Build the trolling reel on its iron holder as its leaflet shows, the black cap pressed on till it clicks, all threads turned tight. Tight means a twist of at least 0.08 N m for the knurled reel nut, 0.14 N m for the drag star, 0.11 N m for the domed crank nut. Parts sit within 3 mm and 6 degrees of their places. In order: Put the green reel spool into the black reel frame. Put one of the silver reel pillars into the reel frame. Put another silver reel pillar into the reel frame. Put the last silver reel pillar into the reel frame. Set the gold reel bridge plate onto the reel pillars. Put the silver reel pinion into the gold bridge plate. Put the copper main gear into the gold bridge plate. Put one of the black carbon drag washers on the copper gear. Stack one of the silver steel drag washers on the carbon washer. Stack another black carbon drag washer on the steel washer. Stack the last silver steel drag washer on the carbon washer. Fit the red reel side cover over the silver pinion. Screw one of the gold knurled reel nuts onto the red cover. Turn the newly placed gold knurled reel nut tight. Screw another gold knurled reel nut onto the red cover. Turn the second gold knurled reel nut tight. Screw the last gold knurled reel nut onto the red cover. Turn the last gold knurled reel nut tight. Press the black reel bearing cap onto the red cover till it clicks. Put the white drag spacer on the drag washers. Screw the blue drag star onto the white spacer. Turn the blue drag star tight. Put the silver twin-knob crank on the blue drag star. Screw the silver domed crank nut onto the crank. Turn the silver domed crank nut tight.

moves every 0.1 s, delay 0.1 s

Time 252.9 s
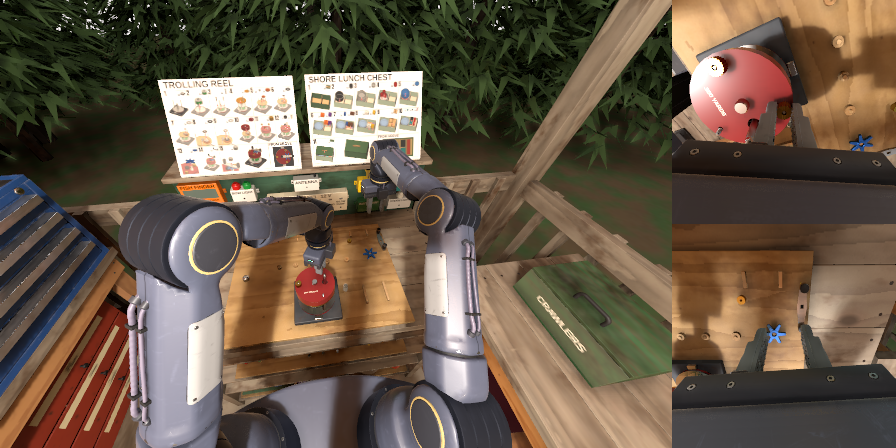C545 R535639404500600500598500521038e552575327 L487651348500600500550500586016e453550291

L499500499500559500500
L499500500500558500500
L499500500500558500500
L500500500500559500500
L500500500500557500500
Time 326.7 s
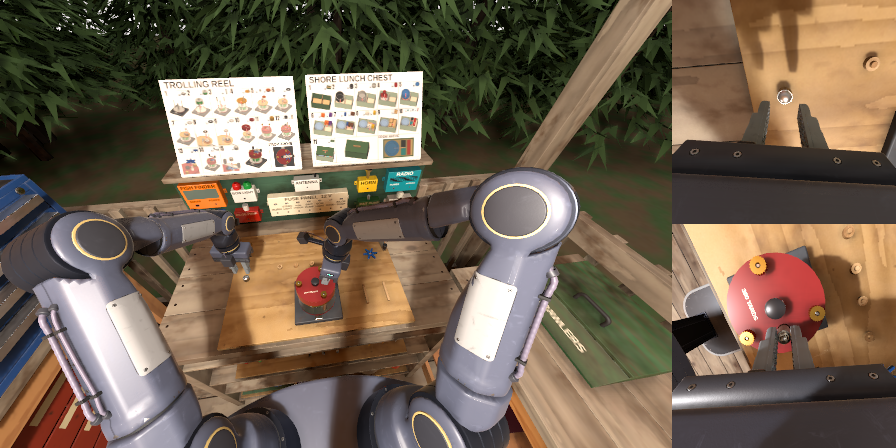C545 R491649338480598503513500599015e554546298 L418667357500600500600500496032e411561294

hold
hold
hold
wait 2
R501501499
R501503499
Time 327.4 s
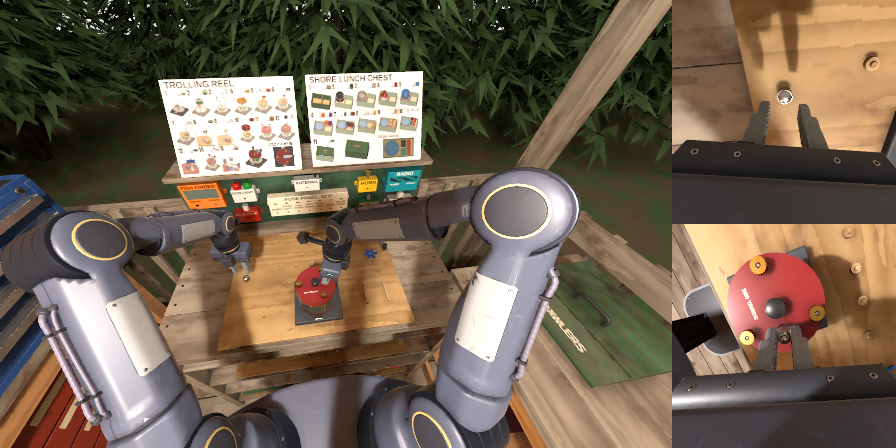C545 R491648338479598503513500599015e554546297 L418667357500600500600500496032e411561294

R501506499500500499500
R501506500
R501504500
hold
hold
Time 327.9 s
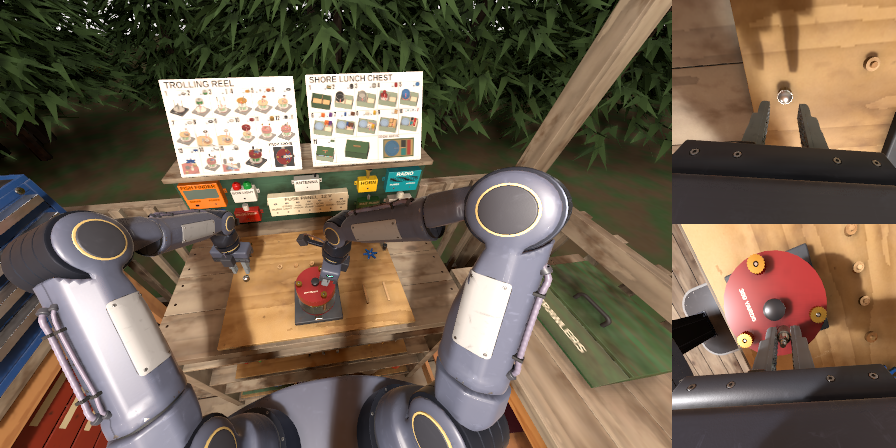C545 R491651338480598503513500599015e553546299 L418667357500600500600500496032e411561294

hold
R501500499500500500510
hold
hold
hold
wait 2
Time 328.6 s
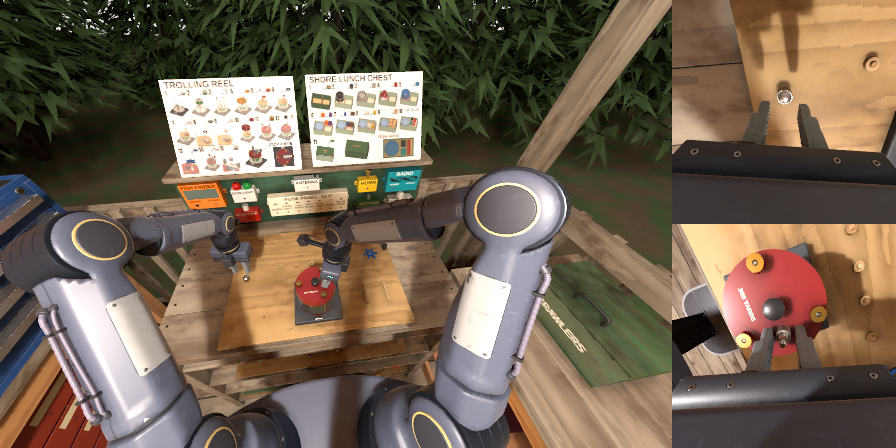C545 R491651338480598503513500599025e553547299 L418667357500600500600500496032e411561294

R500491499
R500477499
R502463501
R506456505500499499500
R514465514500498498500
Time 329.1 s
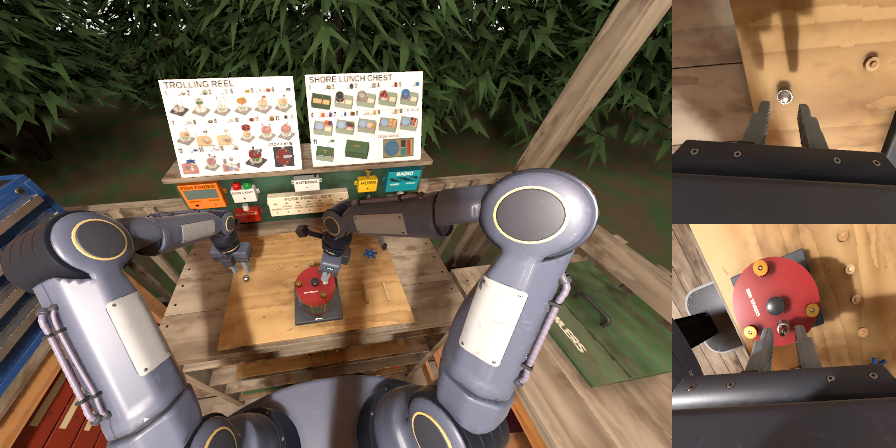C545 R492637339480598503513500599025e557544293 L418667357500600500600500496032e411561294

R524489525500496497500
R531511533499494496500
R533521534499494495500
R532524533500494495500
R533526533501494495500
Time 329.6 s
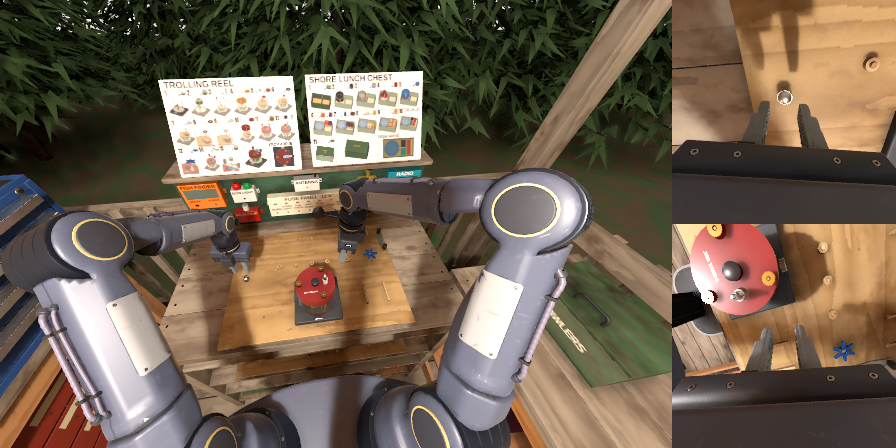C545 R507641355487599500503500600025e559548300 L418667357500600500600500496032e411561294

R531525532501494496500
R531525533500495496500
R531525533500495495500
R532525534501494495500
R530525532501494496500
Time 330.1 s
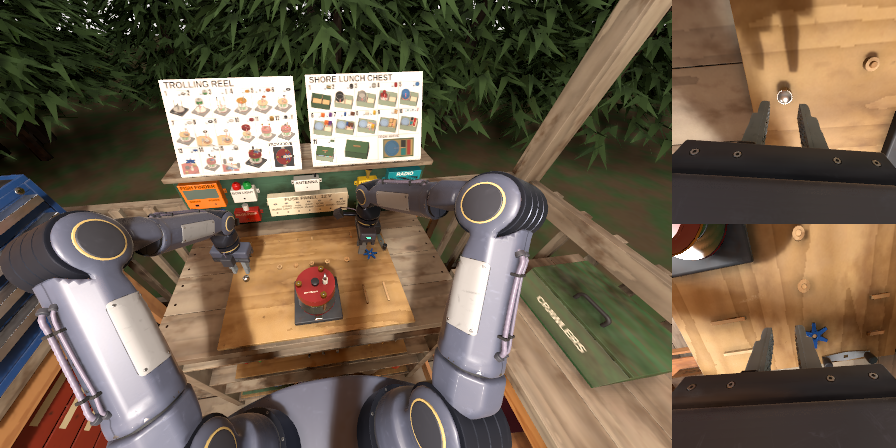C545 R523655373495600499492501600025e560559313 L418667357500600500600500496032e411561294

R528525529501495496500
R521523521501497497500
R513519513501498498500
R506512506501499499500
R501505501
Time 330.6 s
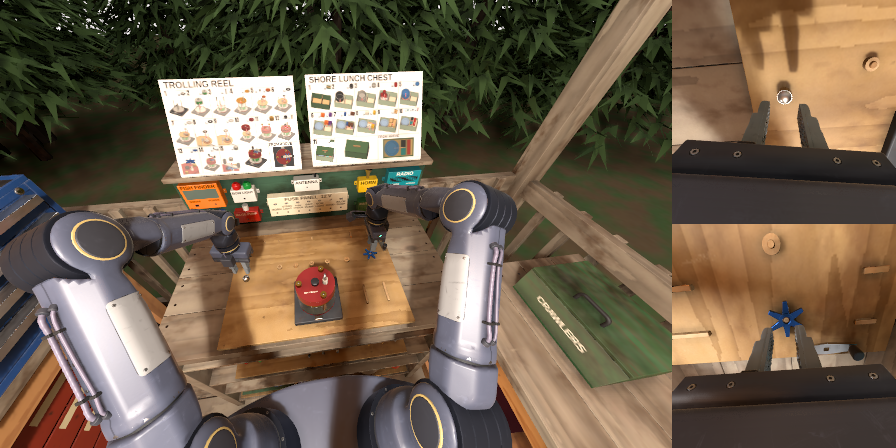C545 R532666383500600499487501599025e560568321 L418667357500600500600500496032e411561294

hold
R500499499
hold
R500500500501500500540
R501503500501500500540
R501505500500500500540
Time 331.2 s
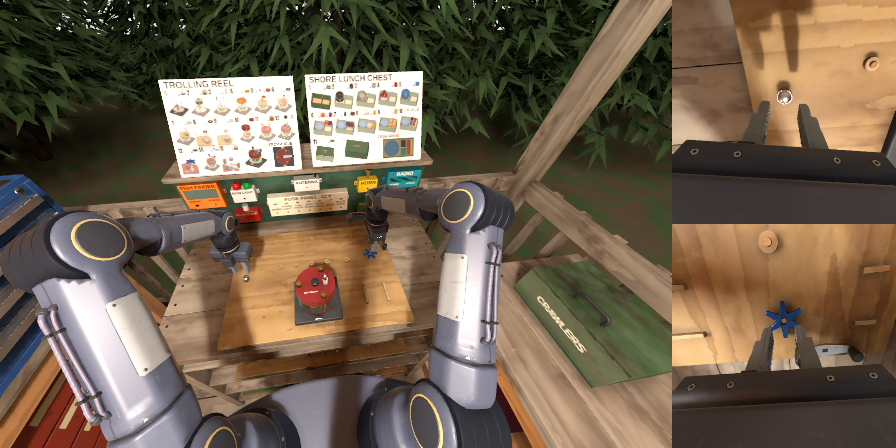C545 R532667384500600501487500599025e560568321 L418667357500600500600500496032e411561294

R501506499500500500540
R500507499500500500537
R500508498
R500508499
R501509499
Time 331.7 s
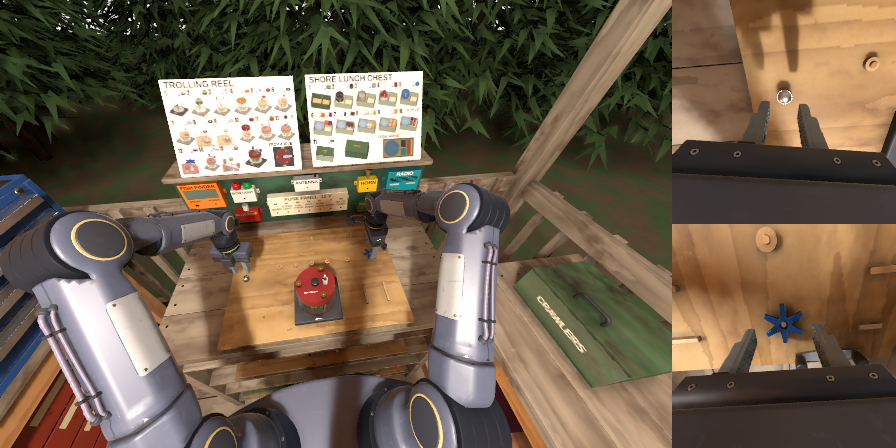C545 R533671383500600500487500599066e560570323 L418667357500600500600500496032e411561294

R501510499
R500511499
R500510499
R500508499
R500506499
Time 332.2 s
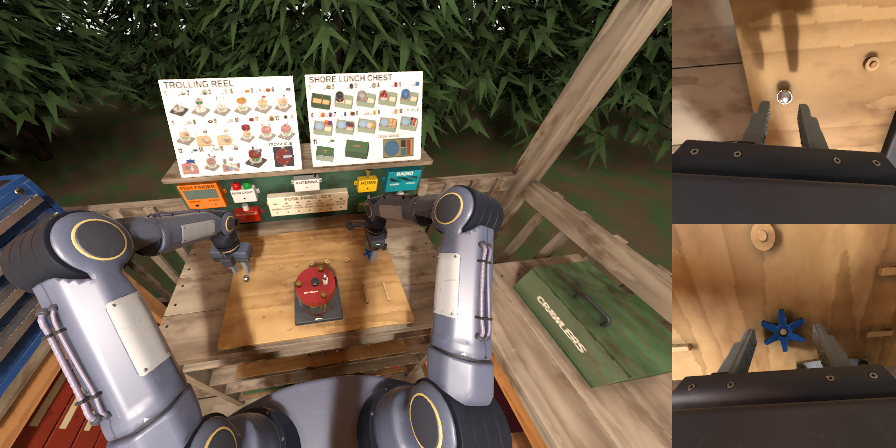C545 R533676383500600500487500599066e559573325 L418667357500600500600500496032e411561294

hold
hold
hold
R500499499500500500476
hold
R500499499
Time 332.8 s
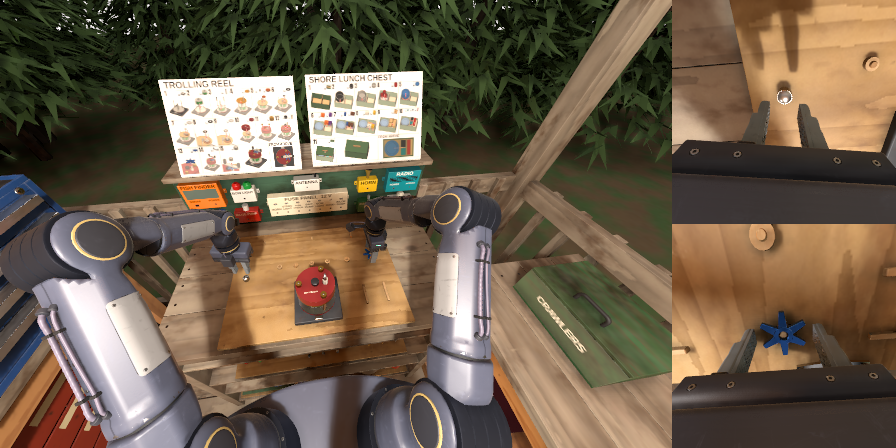C545 R533677384500600500487500599063e559573325 L418667357500600500600500496032e411561294

hold
hold
hold
hold
R499483498500499500460
R497466495500496500460
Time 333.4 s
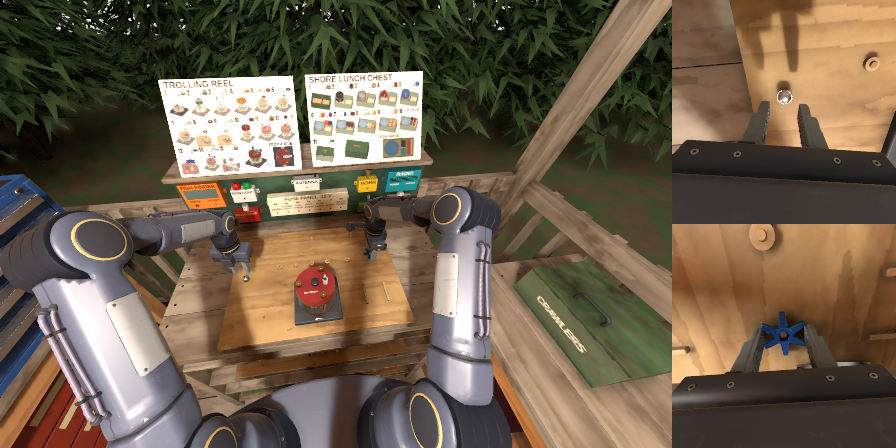C545 R533675383500600500486500599046e559572324 L418667357500600500600500496032e411561294

R490456487501488501460
R482456479500479500500
R474462471500469500500
R469470465499463500500
R467474461499459500500
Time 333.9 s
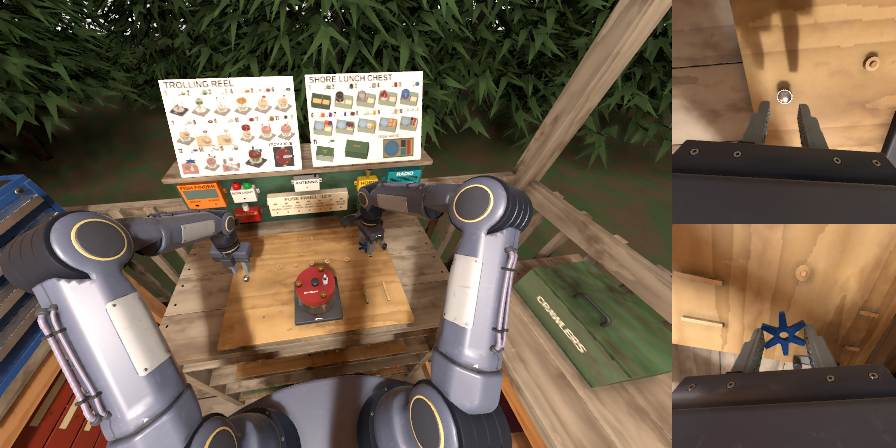C545 R522655372500600500445499584046e561559313 L418667357500600500600500496032e411561294

R466475462500459500500
R466475461500459500500
R465475460500459500500
R465475461500458500500
R466476462499459500500
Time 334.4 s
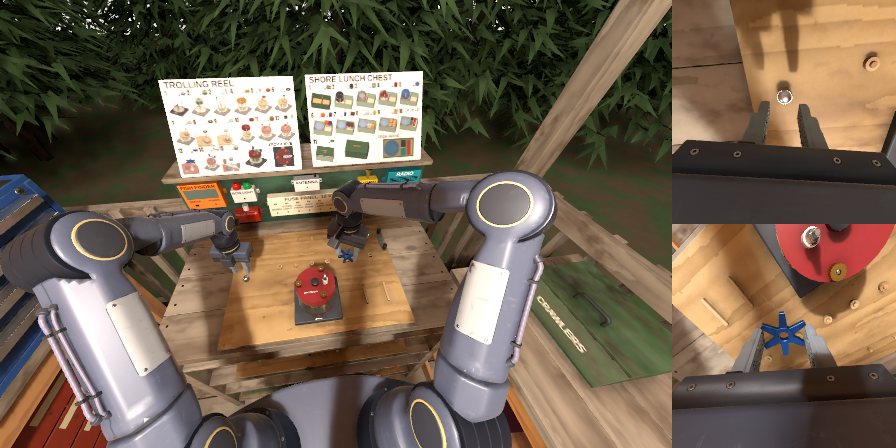C545 R503642352500600501403500523046e560552306 L418667357500600500600500496032e411561294

R468481463499461500500
R471488466499465500500
R479500476500475501500
R490509487500487501500
R497509494
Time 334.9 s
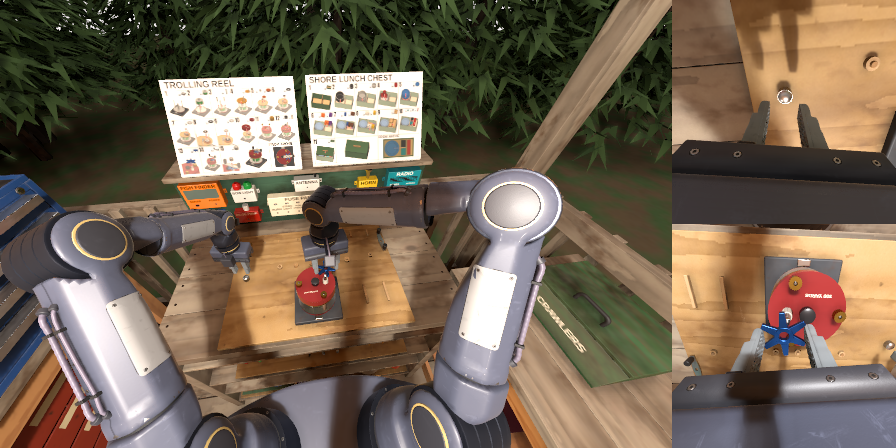C545 R491638338500600500404500471046e557552306 L418667357500600500600500496032e411561294

R500503498500499500500
hold
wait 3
R501501499
R501503499
R501504499
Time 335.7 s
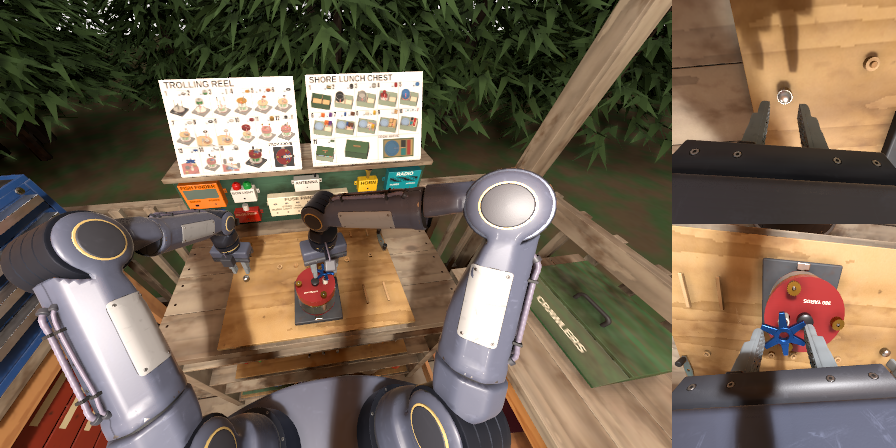C545 R491640338500600500405500470046e557552306 L418667357500600500600500496032e411561294

R500503499
R500503499
R500503499500500500500
R501504500
R501505500
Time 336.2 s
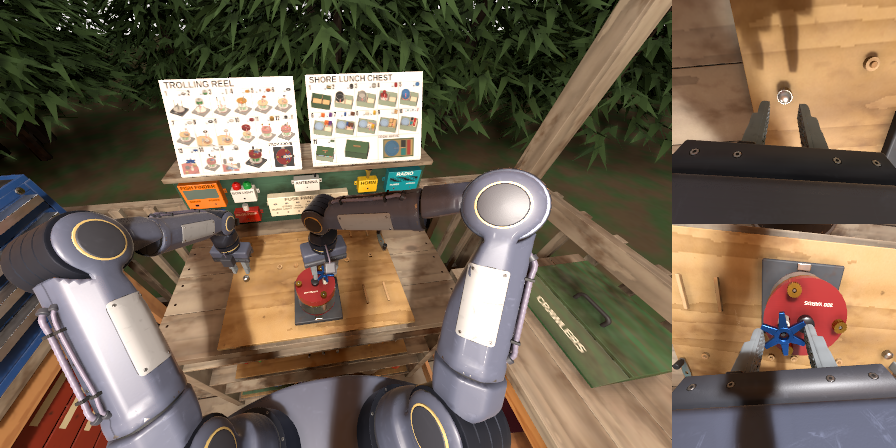C545 R491642338500600500405500470046e556553307 L418667357500600500600500496032e411561294

R501505499
R500504499
R500504499
R500505499
R501505499
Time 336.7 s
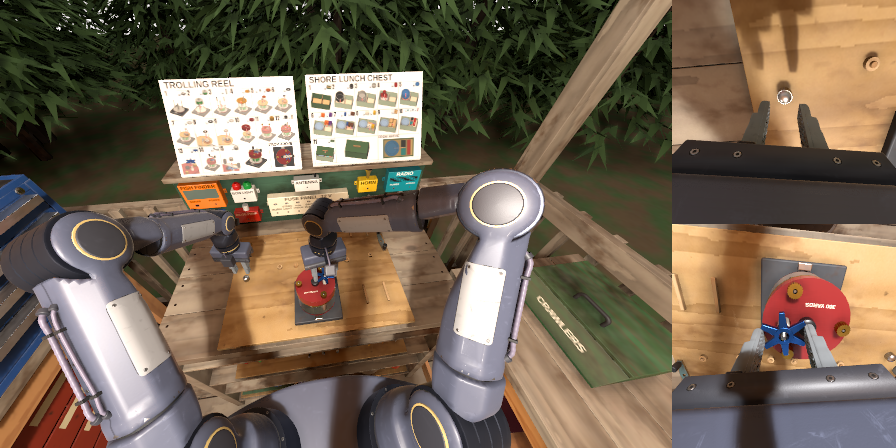C545 R491645338500600500405500470046e556553308 L418667357500600500600500496032e411561294

R501504499
R501504499
hold
R500499499
hold
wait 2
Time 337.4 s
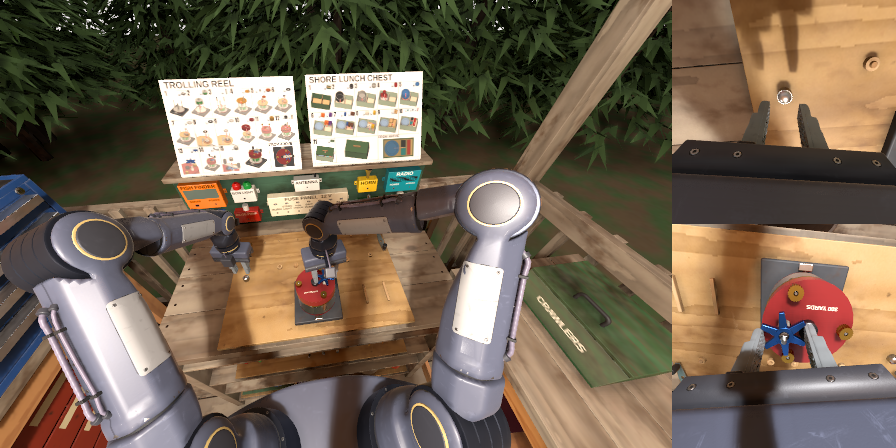C545 R491646338500600500405500470046e555554309 L418667357500600500600500496032e411561294

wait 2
R500499499500508500500
R500499499500518500500
R500499499500536500500
R500499499500550500500
R500500499500558500500
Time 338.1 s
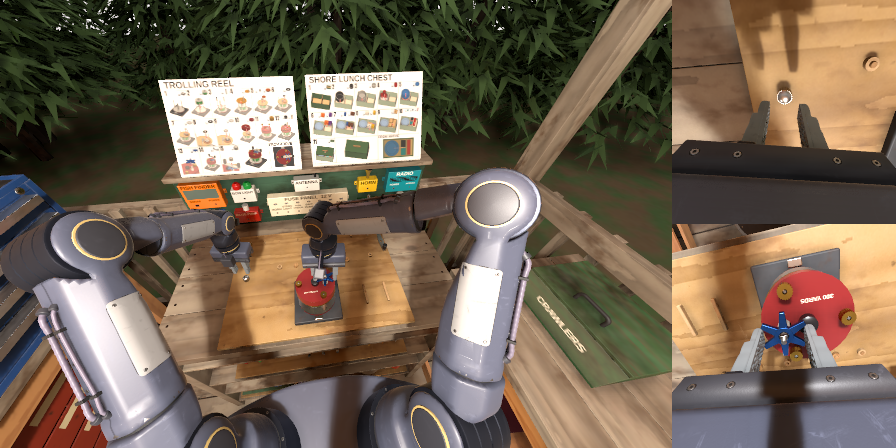C545 R491646338500600500401500517046e553552306 L418667357500600500600500496032e411561294

R500500499500560500500
R500499499500561500500
R500499499500561500500
R500499499500561500500
R500500499500560500500
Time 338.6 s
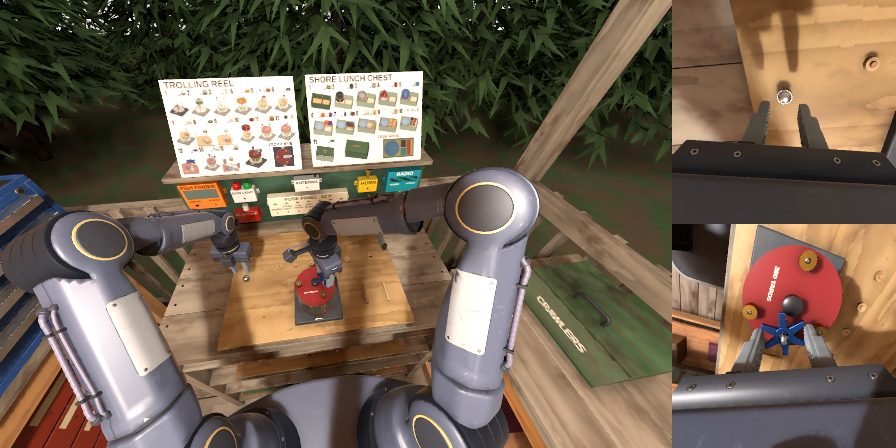C545 R491646338500600500469500595046e547547301 L418667357500600500600500496032e411561294

R500500499500560500500
R500500499500561500500
R500500499500560500500
R500499499500559500500
R500499499500561500500
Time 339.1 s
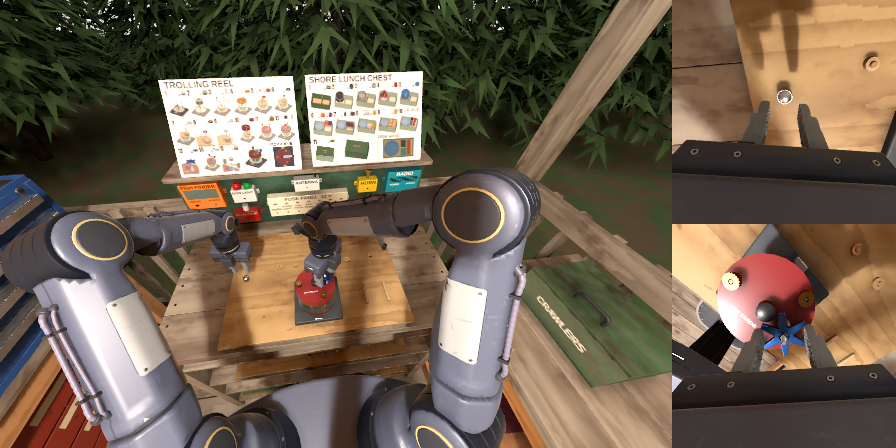C545 R491647338500600500570500571046e541544296 L418667357500600500600500496032e411561294

R500500499501560500500
R500500499501559500500
R500500499500559500500
R500500499500559500500
R500500499500559500500
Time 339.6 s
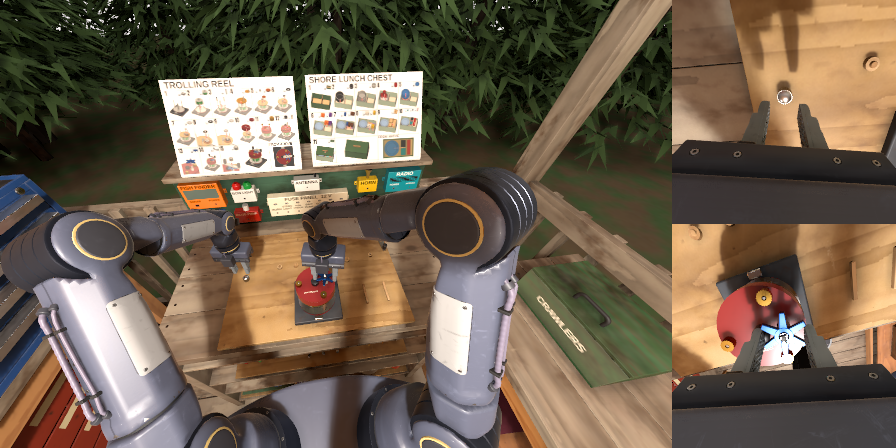C545 R491647338500600500595500470046e534542290 L418667357500600500600500496032e411561294

R500500499500559500500
R500500499500560500500
R500500499500559500500
R500500499500559500500
R500500499500552500500
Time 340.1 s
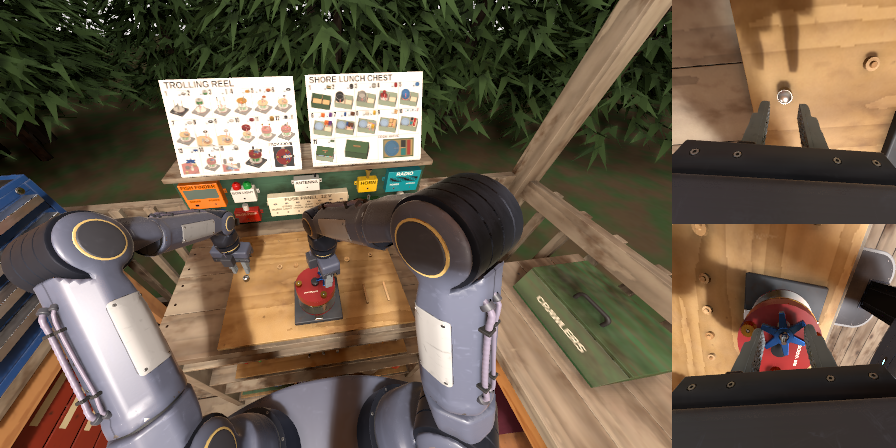C545 R491647338500600500518500402046e525542284 L418667357500600500600500496032e411561295

R500499499500542500500
R500499499500526500500
hold
hold
hold
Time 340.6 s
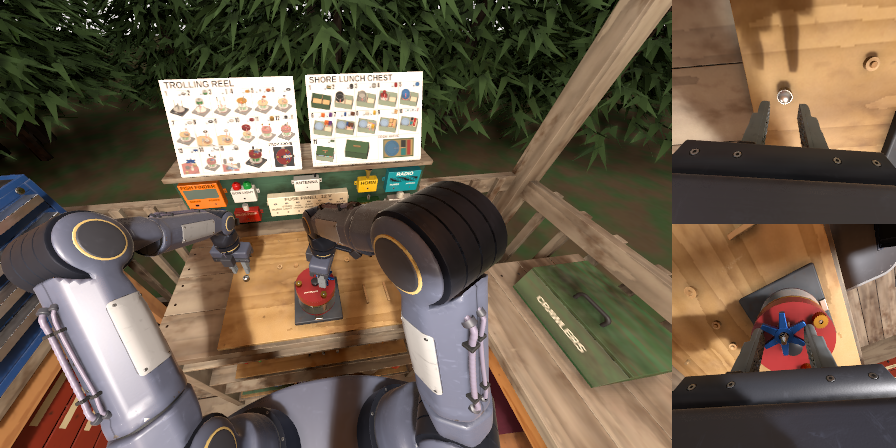C545 R491647338500600500478500403046e521542282 L418667357500600500600500496032e411561294

R500499499500500500517
hold
R500499499500499500500
hold
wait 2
R501500499500496500500
